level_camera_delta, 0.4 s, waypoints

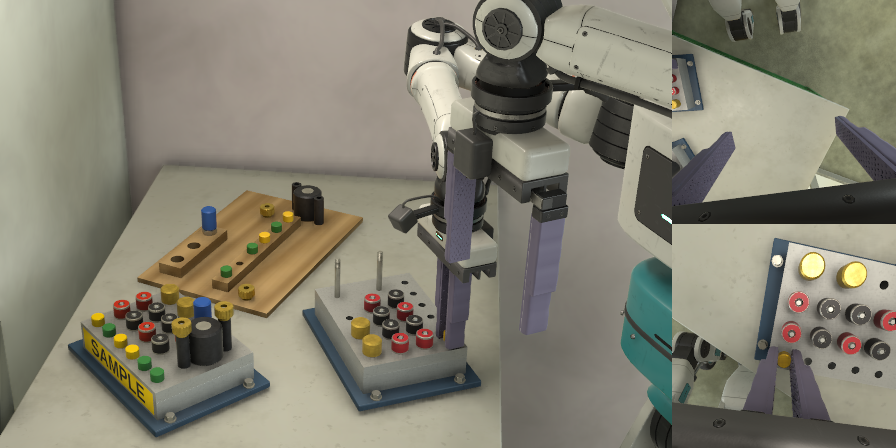R 159 826 1234, 0 100 0, -37 0 93, 16. L 155 550 909, 0 100 0, 40 0 -91, 128. Base. Camera 894, 0 47 88, 100 -1 0

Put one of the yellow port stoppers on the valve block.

R500513500500500500492 L500500500 B500500500
